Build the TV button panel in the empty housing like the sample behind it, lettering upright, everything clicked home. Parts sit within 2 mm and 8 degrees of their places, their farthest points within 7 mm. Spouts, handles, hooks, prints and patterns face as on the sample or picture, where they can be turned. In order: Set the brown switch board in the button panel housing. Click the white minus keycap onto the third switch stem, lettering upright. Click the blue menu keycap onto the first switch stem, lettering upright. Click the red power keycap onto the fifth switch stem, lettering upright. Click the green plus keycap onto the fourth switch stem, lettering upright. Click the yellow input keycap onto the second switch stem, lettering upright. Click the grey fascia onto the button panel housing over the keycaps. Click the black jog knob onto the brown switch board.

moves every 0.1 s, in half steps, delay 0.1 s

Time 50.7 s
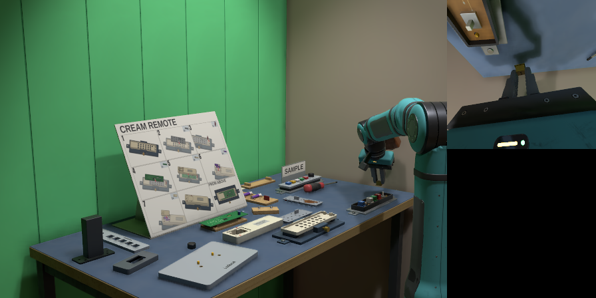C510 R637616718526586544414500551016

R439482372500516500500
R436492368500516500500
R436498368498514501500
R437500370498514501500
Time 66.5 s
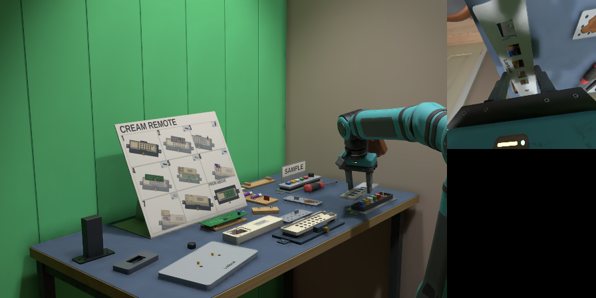C510 R612613674518595526418500558053

R554526539500516500500
R529520521
hold
R504502501
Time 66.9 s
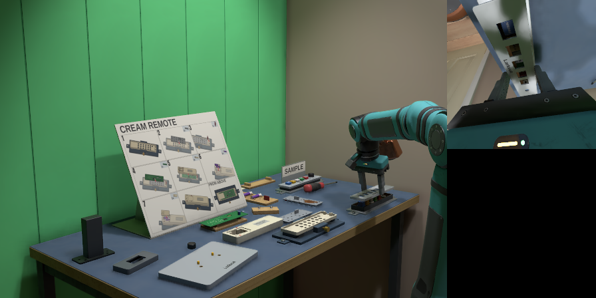C510 R623617682521595523425500567053

hold
hold
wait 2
R499498496
hold
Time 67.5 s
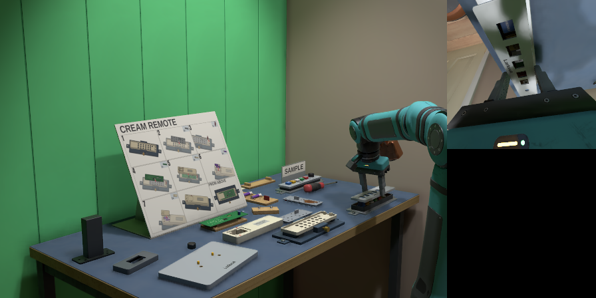C510 R623617682521595523425500567053

hold
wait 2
R499504498
R499512498
R499516498
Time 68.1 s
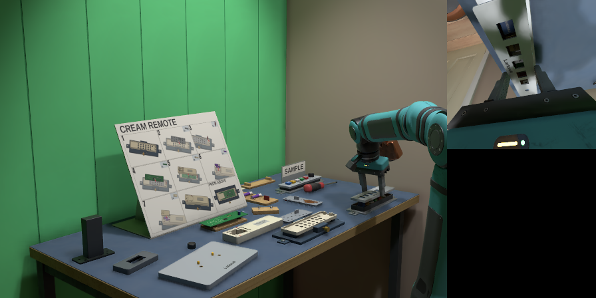C510 R623617682521595523425500567053

R499516498
R501514498
R501514498
R501516498
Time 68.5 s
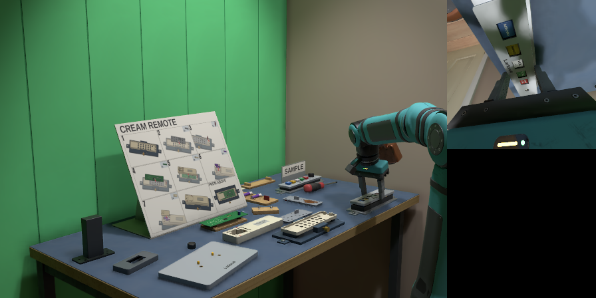C510 R623620682521595523425500567053

R502518499
R502522499
R502528499500500500500
R502538501
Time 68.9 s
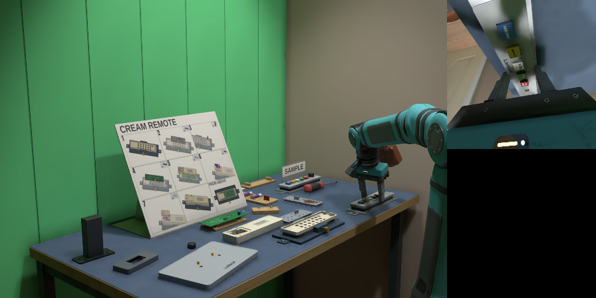C510 R623622682521595524426500567053

R502544501
R502546501
R504544501
hold
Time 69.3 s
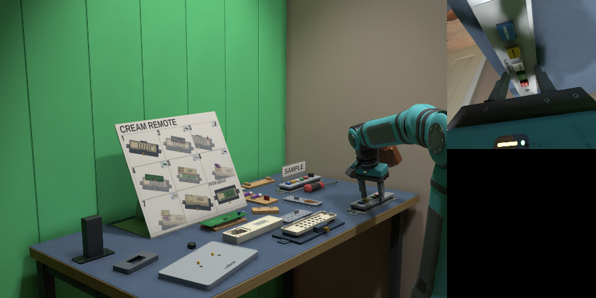C510 R623623682522594525426500567053

hold
R502522499
R501502498496500501510
R501498498
hold
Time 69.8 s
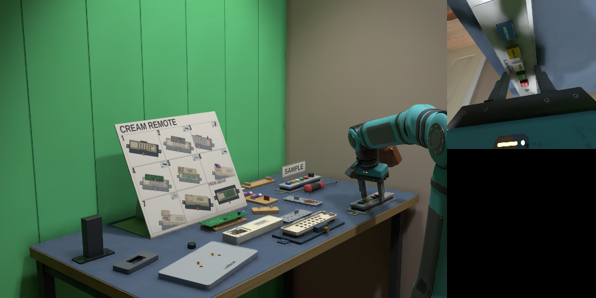C510 R623624682522595524426500567063

hold
R501490496
R497478497
R490462493500498500472
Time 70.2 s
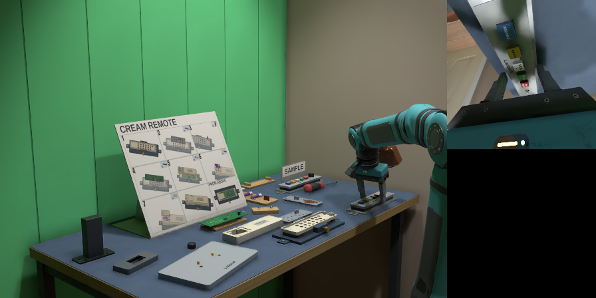C510 R623623682521595523426500567063

R464454475500488500500
R433458454500476500500
R405470435501466502500
R392482426501462502500
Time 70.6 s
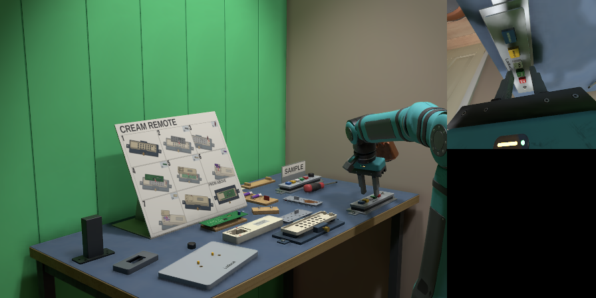C510 R616616677520595525421501561035

R387492422501460502500
R384496420501460502500
R382500421499460502500
R382500421499460502500
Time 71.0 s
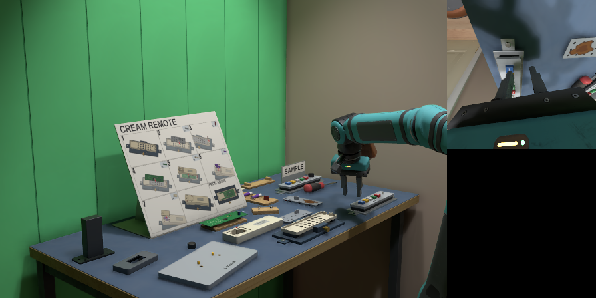C510 R597615665514595529409500542035

R382500421499460502500
R382498421499460502500
R382498421499460502500
R383498423499460502500
